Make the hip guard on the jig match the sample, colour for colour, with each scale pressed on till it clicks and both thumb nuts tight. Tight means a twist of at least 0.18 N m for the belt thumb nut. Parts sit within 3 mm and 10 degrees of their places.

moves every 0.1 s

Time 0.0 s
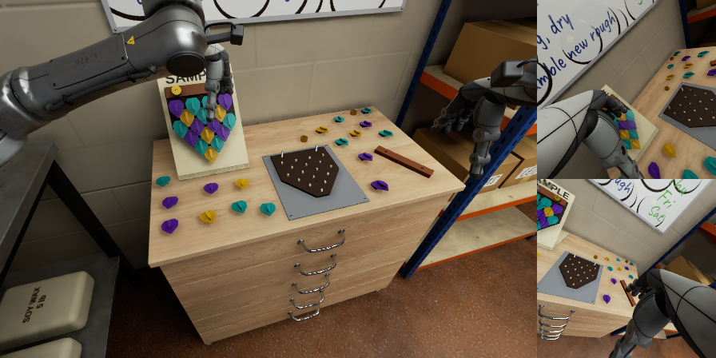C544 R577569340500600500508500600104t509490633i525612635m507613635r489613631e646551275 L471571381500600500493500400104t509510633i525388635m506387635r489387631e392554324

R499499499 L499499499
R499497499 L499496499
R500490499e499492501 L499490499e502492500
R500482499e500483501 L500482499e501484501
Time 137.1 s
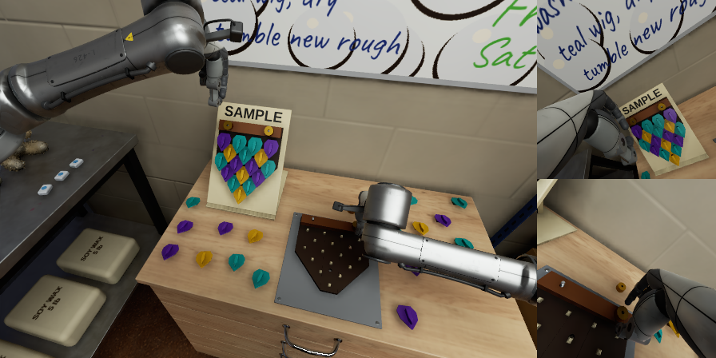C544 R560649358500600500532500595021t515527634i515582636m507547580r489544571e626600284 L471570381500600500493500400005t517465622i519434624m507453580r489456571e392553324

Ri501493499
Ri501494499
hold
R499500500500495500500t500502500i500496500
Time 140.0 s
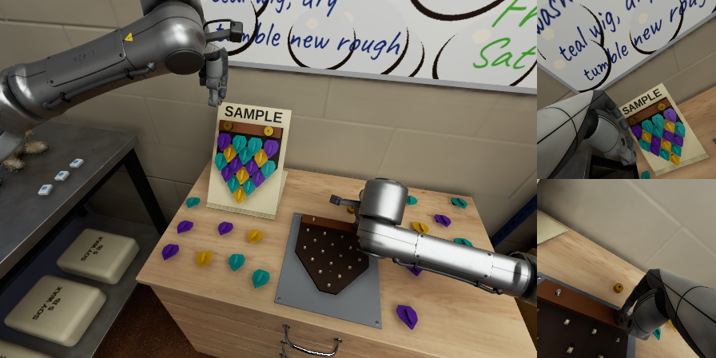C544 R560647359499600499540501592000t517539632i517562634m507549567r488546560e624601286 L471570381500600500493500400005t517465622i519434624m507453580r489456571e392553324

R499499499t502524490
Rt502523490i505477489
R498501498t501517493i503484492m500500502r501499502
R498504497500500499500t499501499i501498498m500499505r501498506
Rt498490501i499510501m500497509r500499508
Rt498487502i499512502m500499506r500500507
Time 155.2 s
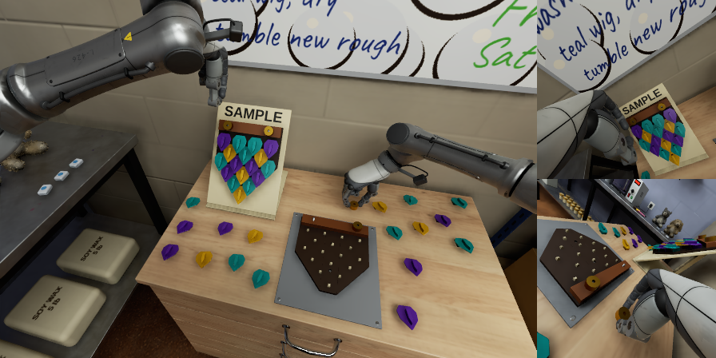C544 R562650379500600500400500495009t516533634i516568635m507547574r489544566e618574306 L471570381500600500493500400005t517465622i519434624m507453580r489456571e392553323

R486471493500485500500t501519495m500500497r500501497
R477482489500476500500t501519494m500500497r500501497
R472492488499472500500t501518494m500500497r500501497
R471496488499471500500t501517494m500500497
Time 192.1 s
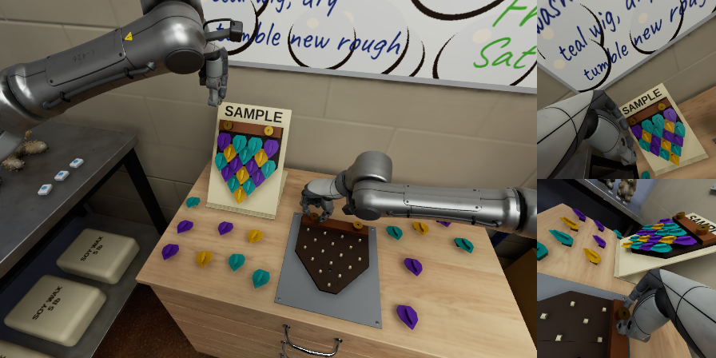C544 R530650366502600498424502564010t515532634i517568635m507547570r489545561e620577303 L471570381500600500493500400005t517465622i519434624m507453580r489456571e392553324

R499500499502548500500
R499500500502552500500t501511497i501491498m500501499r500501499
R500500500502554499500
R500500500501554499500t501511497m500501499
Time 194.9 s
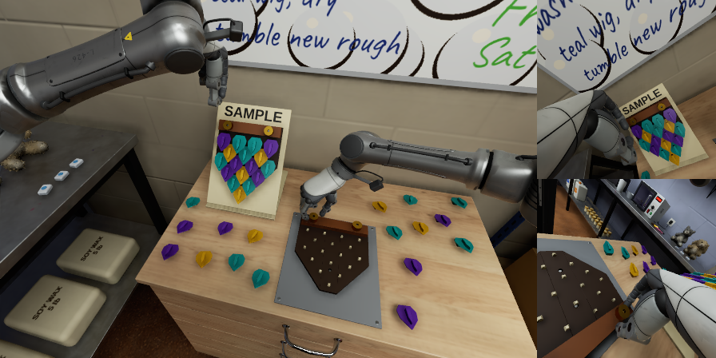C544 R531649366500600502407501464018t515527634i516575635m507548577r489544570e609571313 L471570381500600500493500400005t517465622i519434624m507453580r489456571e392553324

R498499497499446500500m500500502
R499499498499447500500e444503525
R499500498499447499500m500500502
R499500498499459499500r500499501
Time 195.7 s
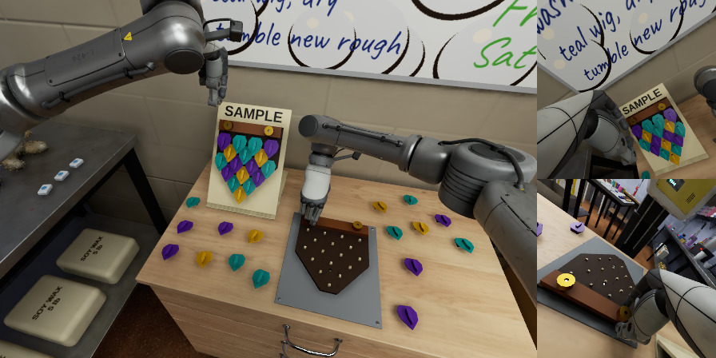C544 R531650366499600501468500405017t515527634i516574635m507547580r489543571e583574323 L471570381500600500493500400005t517465622i519434624m507453580r489456571e392553323

R500499498500501500500t500503500i500497500
R500499498500502500500t501504500i500496500
R500499499500502500500t501504500i500496500
R501499499500502500500t500504500i500495500
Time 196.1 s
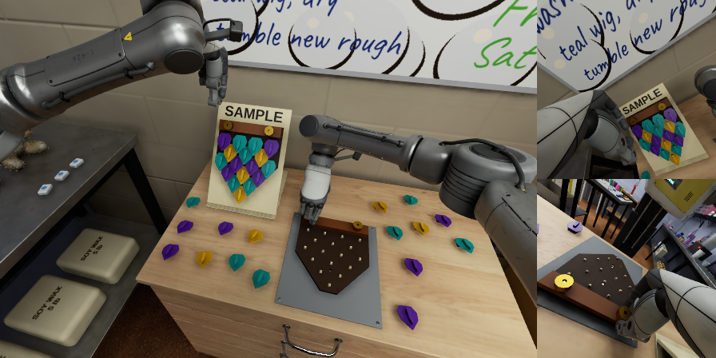C544 R531650366499600501466500406012t515531634i516572636m507547580r489543571e583574323 L471570381500600500493500400005t517465622i519434624m507453580r489456571e393553323

R501499499500503500500t500499500i500498500
R501499499500508500500t500503499i501495498m500500499r500501499
R500499499501525500500t500507498i501490497m500500497r500500497e520500494
R501500499501544500500t501510498i502489497m500500496r500500497
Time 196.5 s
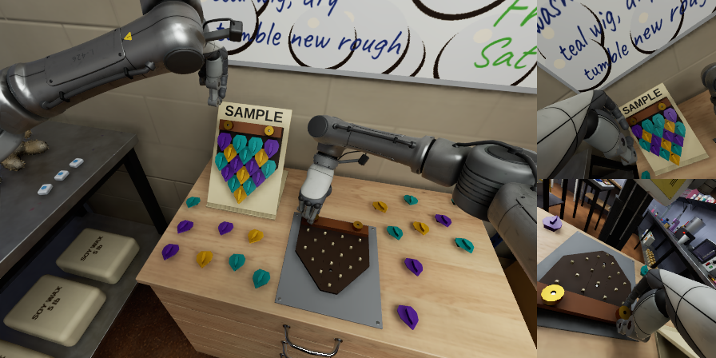C544 R531650366501600501441501419009t516533633i517570635m507547578r489543569e589574322 L471570381500600500493500400005t517465622i519434624m507453580r489456571e393553323

R502499499500552501500t500508498r500500497e547499481
R501499499500554501500t500508498i501489498m500500497r500500497
R501500499501553501500t500508498i501489497m500500497r500500497
R501500500501551501500t500508498m500500497r500500497e537488479
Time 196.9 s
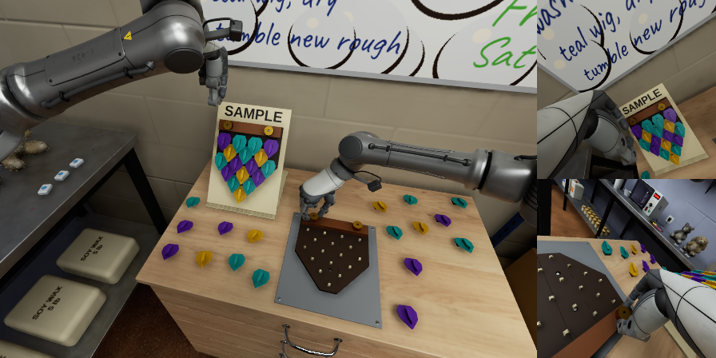C544 R530649366502600500401502486009t516533634i517569635m507547574r489543566e609572314 L471570381500600500493500400005t517465622i519434624m507453580r489456571e392553324

R501500500501547501500t500509497i501490497m500500497r500501497
R501500500501542501500e521498485
R500500499501539501500t501510498i501491498m500500497r500501497
R500500499501540501500t501510498m500500497e513535480
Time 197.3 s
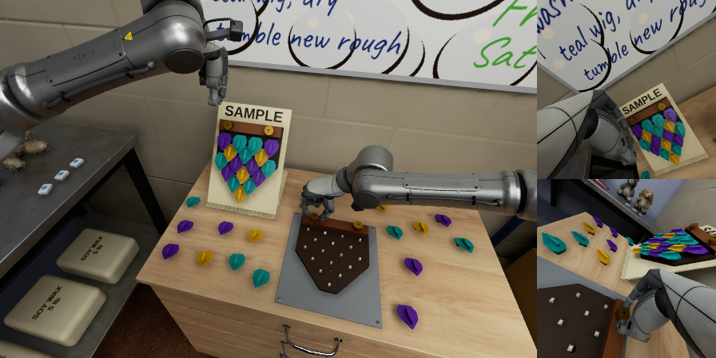C544 R531649366502600499412502548009t516532634i517569635m507547571r489545562e619570307 L471570381500600500493500400005t517465622i519434624m507453580r489456571e393553324

R499500499502542500500
R499500499502546500500t501511497i500492498m500501498r500501499
R499500500502551500500
R499500500502553500500
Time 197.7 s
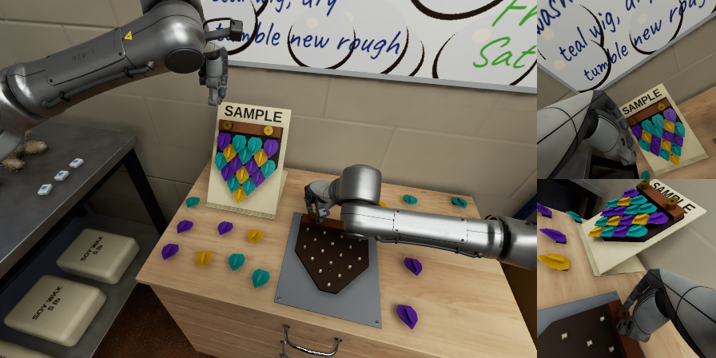C544 R530649366500600499466501594010t515531634i517568635m507548568r489546561e618590300 L471570381500600500493500400005t517465622i519434624m507453580r489456571e392553324

R500500500501554499500t501510497i501493498m500501499r500501499e464538506
R500500500501554499500
R499500500501554498500e449529514
R499499500500540498500
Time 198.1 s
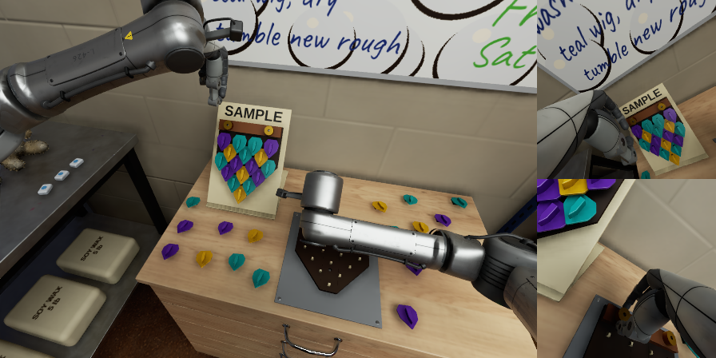C544 R531649366499600499542502591011t515530634i517567635m507549567r489546560e601605302 L471570381500600500493500400005t517465622i519434624m507453580r489456571e393553324

R499499500500518498500t502513497
R500499500501505498500
R500499500t502512497i501495498
R500499499500500500500
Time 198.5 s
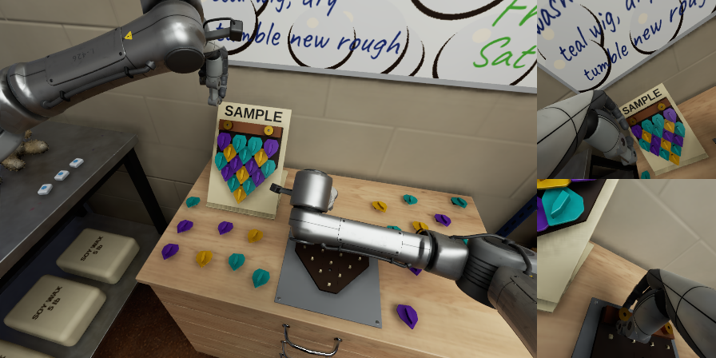C544 R531649366500600499550501586011t515531634i517568635m507549567r489546560e596608303 L471570381500600500493500400005t517465622i519434624m507453580r489456571e393553324

Rt502512497
Rt502512497i501494499
hold
hold
R500499501500498500500t501506499i500496499
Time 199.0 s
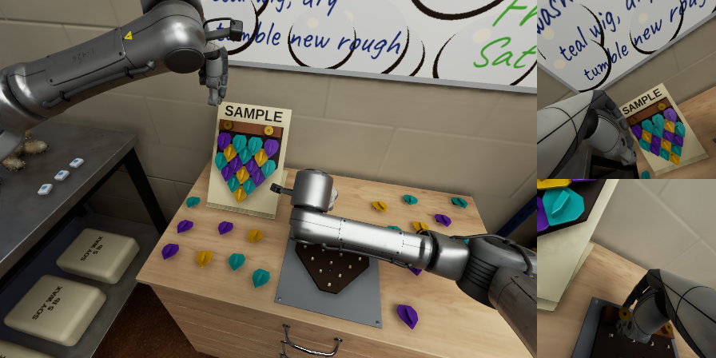C544 R531649366500600499550501587011t515531634i517568635m507549567r489546560e596608303 L471570381500600500493500400005t517465622i519434624m507453580r489456571e393553324

R500499501500496499500t500501500i500500499
R500499501501493499500t500499500i500501500
R500499500501487500500
R500498499500471500500t500500499i500502500
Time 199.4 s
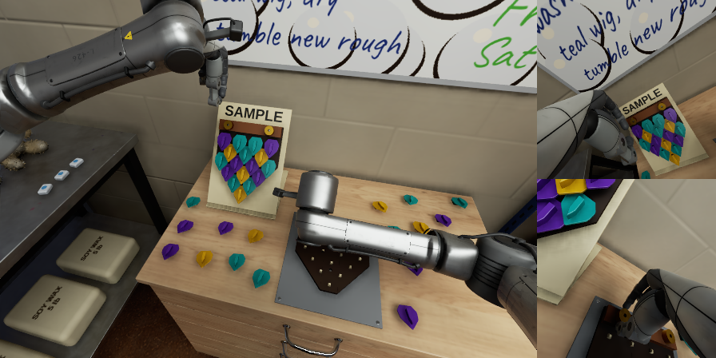C544 R530649366501600499534500594014t515528634i517569635m507549567r489546560e600606303 L471570381500600500493500400005t517465622i519434624m507453580r489456571e393553324

R501498499500455500500i500502500e540474492
R502498499500448501500
R502498498499447502500t500501500
R501498498499447502500e530459498
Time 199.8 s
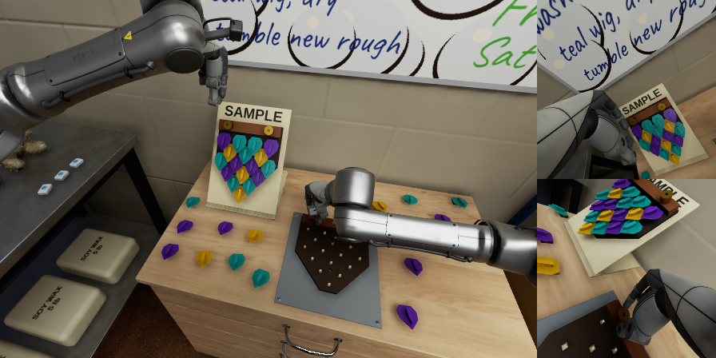C544 R530649366502600499459502591015t515528634i517571635m507549567r489546560e615594300 L471570381500600500493500400005t517465622i519434624m507453580r489456571e392553324

R500498499500447502500
R500498499500453502500i500501500m500499505r500498504
R501498499500459502500t500499500m500499506r500498505e497445521
R502498499499462501500i500502500
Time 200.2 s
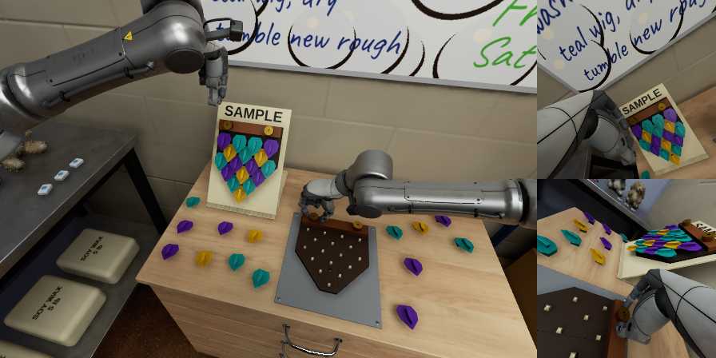C544 R530649366502600501410501544015t515528634i517572635m507548572r489544564e620572305 L471570381500600500493500400005t517465622i519434624m507453580r489456571e392553324

R502498500499464500500r500500503
R500497500500464501500m500500502r500500502e482501514
R499497499499461501500
R500499497499454500500m500500502r500499503
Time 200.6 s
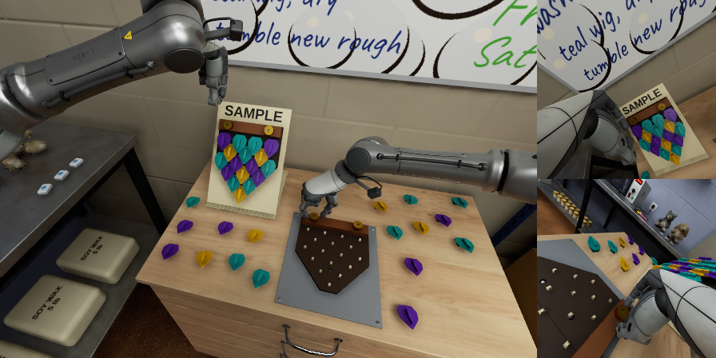C544 R531649367501600502401501487017t515527634i517574635m507547574r489544567e613567311 L471570381500600500493500400005t517465622i519434624m507453580r489456571e392553324

R499498497499448500500m500500502
R498499498498446500500i499499500
R498500498499446500500m499500502
R499501498499447499500e442502522
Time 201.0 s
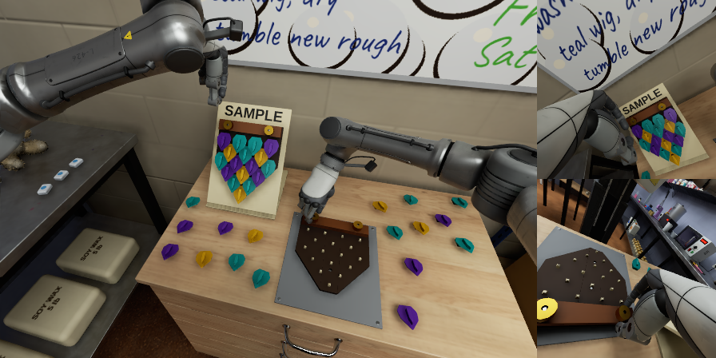C544 R531649366498600502440500420017t515527634i516574635m507547576r489544569e595573319 L471570381500600500493500400005t517465622i519434624m507453580r489456571e393552323

R500500498499455499500
R500498498499475499500m500500501
Rr500500501
Ri500500501m500500502
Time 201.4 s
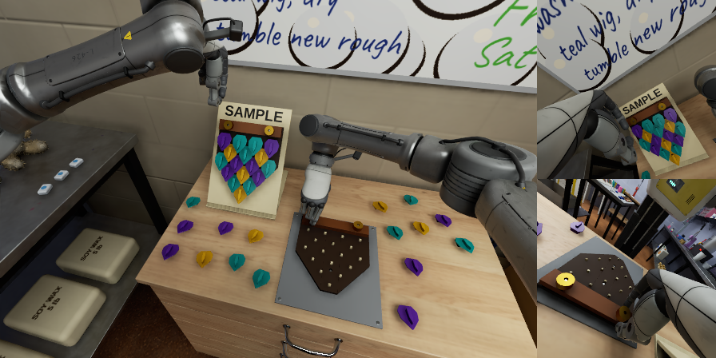C544 R531649366499600500468500405017t515527634i516574635m507547577r489544569e583573324 L471570381500600500493500400005t517465622i519434624m507453580r489456571e393553323

Rm500500502r500500502
Rm500500502
Rm500500502
Ri500500499
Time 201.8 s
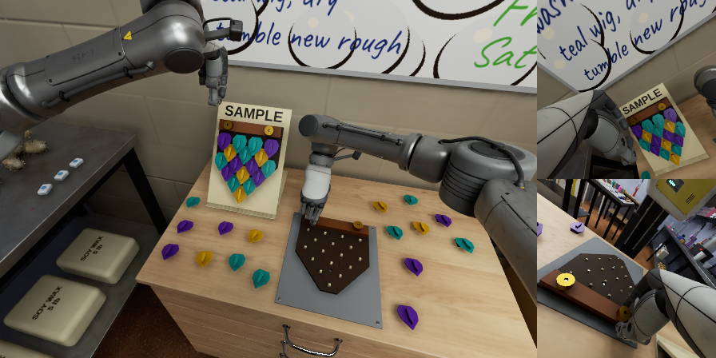C544 R531649366499600500468500405017t515527634i516574636m507547580r489544571e583573324 L471570381500600500493500400005t517465622i519434624m507453580r489456571e393553323

hold
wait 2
R500499499500501499500t500501500i500498500
R500499499500502499500t501504500i500496500
R500499498500502500500
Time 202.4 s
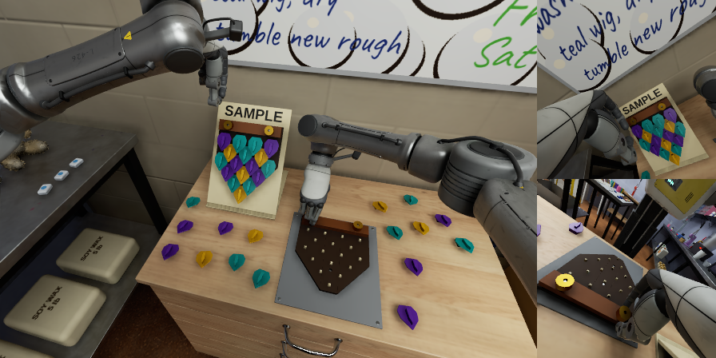C544 R531649366500600500467500406015t515529634i516573635m507547580r489544571e583573324 L471570381500600500493500400005t517465622i519434624m507453580r489456571e393553323

R500499498501502500500i500496500
R501499499501503500500t501503500i500501500
R501499499500508500500
R501499499500526500500t500499500i500498499e519501494
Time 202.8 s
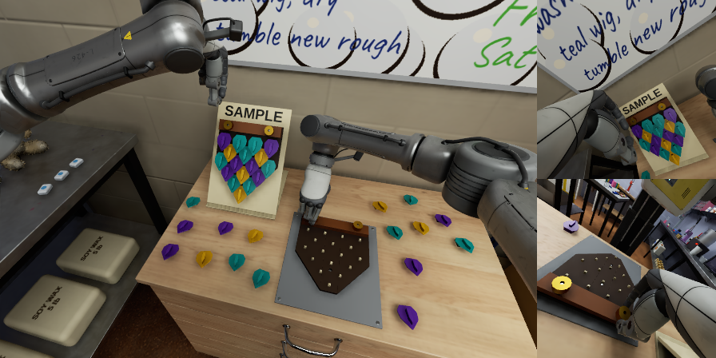C544 R531649366500600501460501408011t516532634i517573635m507547580r489544571e585573323 L471570381500600500493500400005t517465622i519434624m507453580r489456571e393553323

R500499499500544500500t500502499i501493499m500500499r500500499
R501499498501552501500t500507498i501489498m500500496r500500497e548499481
R502499498501554501500t500510498i501488498
R502500499501554501500t501510498i501491498m500500496r500500497
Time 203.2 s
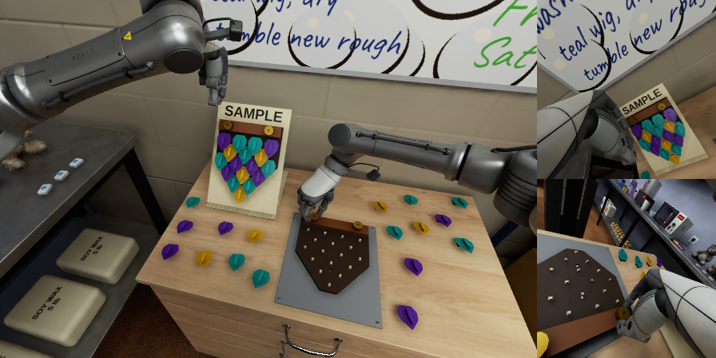C544 R530649366502600500409502458010t516532634i517569635m507547577r489544569e604572316 L471570381500600500493500400005t517465622i519434624m507453580r489456571e392553324

R502500500501553501500t501510497i501491497m500500497r500500497e537486480
R501501500501547501500t501510497m500500497r500500497
R501501499501540501500t501510497i501490497m500500497r500500497e520497486
R501500499501538501500t501510498i501491498m500500497r500501497
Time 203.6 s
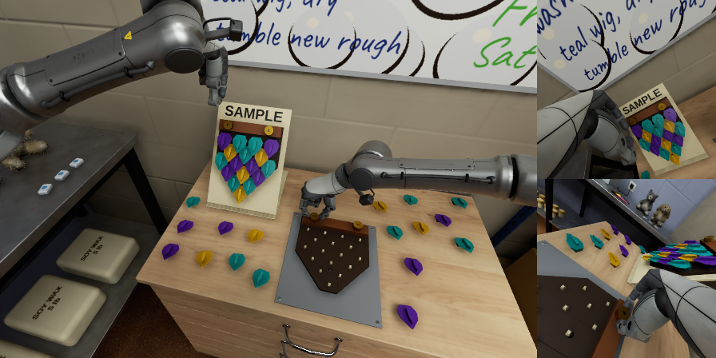C544 R531649366502600499404502528009t516532634i517569635m507547573r489544565e617566309 L471570381500600500493500400005t517465622i519434624m507453580r489456571e393553324

R500500498501540501500
R499500498502542500500t501510498m500500497r500501497
R499501499502546500500
R499501500502550500500
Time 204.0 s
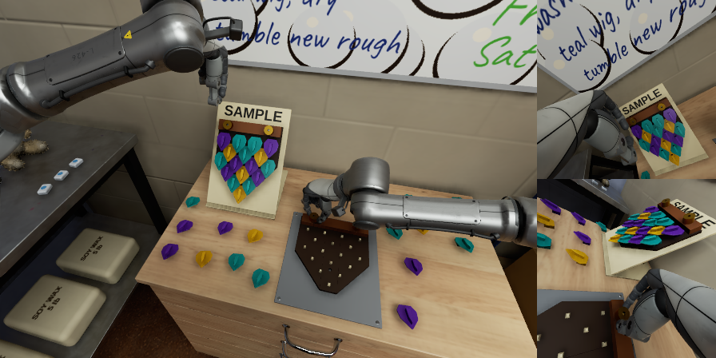C544 R530649366501600498440502580010t515532634i517568635m507547570r489545562e620583301 L471570381500600500493500400005t517465622i519434624m507453580r489456571e392552324

R499500500501553500500t501511497m500501498r500501499
R499500500501554499500
R499500500501554498500
R499500500501554498500e450529514
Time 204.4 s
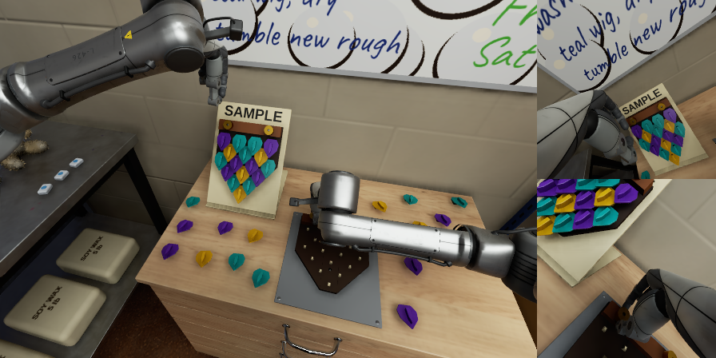C544 R531649366499600498516502599011t515531634i517567635m507548568r489546561e607601302 L471570381500600500493500400005t517465622i519434624m507453580r489456571e392552324

R499500500501540498500
R499499500501518498500i500494498m500501500r500501499
hold
R500499500500501499500
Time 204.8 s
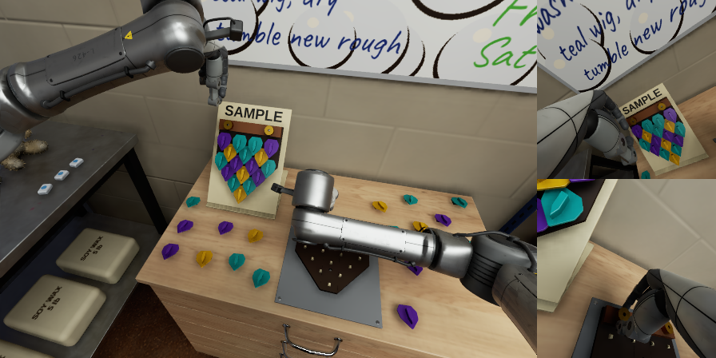C544 R531649366499600499550501586011t515531634i517567635m507549568r489547560e598606304 L471570381500600500493500400005t517465622i519434624m507453580r489456571e393553324

hold
hold
R500499500500499500500t501506499i501497499
R500499501500497500500t500499500i500501500
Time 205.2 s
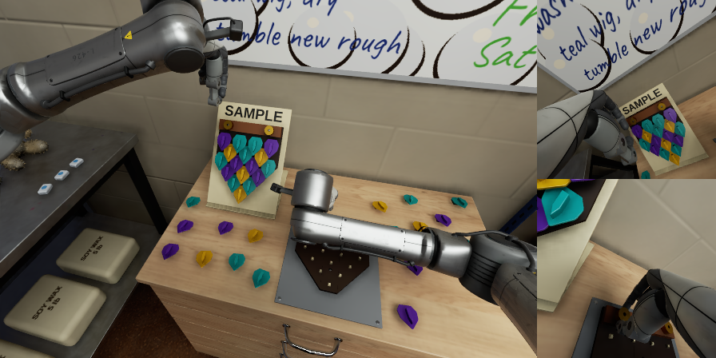C544 R531649366499600499550501586011t515531634i517568635m507549568r489547560e597606304 L471570381500600500493500400005t517465622i519434624m507453580r489456571e393553324

R500499501501494500500
R500499500501490500500
R500498499500478500500t500500499i500501500
R500498499500461500500t500499500i500502500e535477493
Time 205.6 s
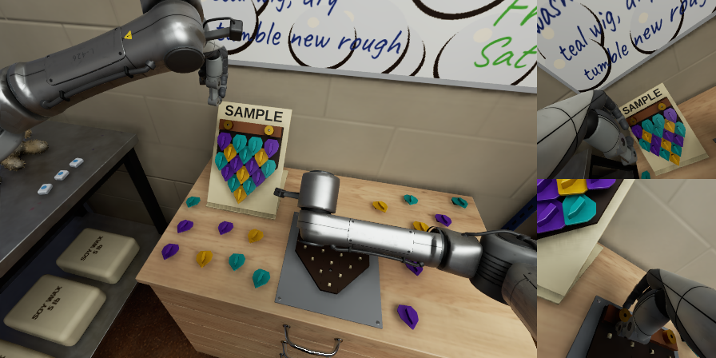C544 R530649366500600499533501595015t515528634i517569635m507549568r489547560e602604303 L471570381500600500493500400005t517465622i519434624m507453580r489456571e393553324

R501498499500450500500t500499500i500502500
R502497499500447501500
R501497499500447502500e532461496
R500498498499447502500i500501500m500499502r500499502
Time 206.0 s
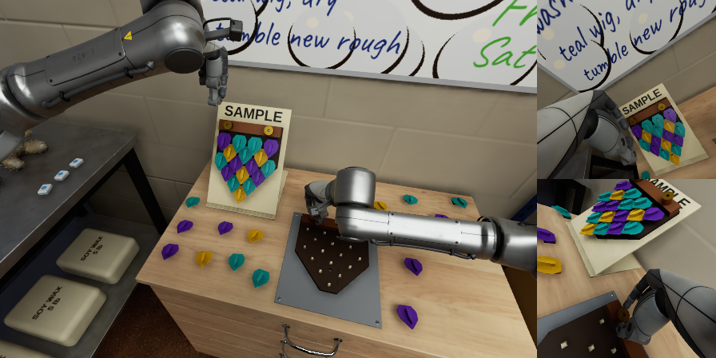C544 R530649366502600499457502590017t515527634i517571635m507549568r489547560e618589301 L471570381500600500493500400005t517465622i519434624m507453580r489456571e392553324

R500498498499451502500i500502500m500499506r500498505
R501498499500457502500r500499506
R501497499500461502500m500499505r500499505
R500497498499463501500m500500502r500499503
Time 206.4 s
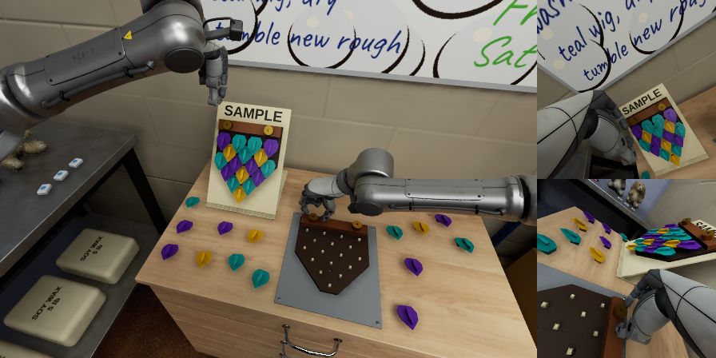C544 R531649367502600500410501543019t515527634i515577635m507548574r489545566e619568306 L471570381500600500493500400005t517465622i519434624m507453580r489456571e392552323

R497497496499463501500i501495500m500500502e481489517
R495497493499462500500i502493500e480516512
R495498489498456500500i502492499
R495498485497448500500
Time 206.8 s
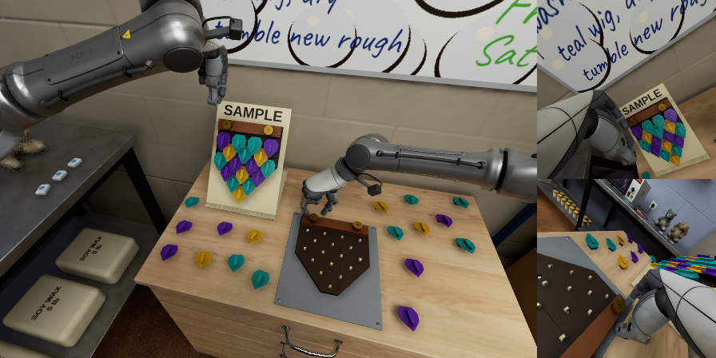C544 R531649366501600501401501486017t515527634i516573635m507547575r489544567e611569311 L471570380500600500493500400005t517465622i519434624m507453580r489456571e392552322

R499498493499446500500
R499500499499446500500e444509526
R500502501499446499500
R500502500499449498500e442498521
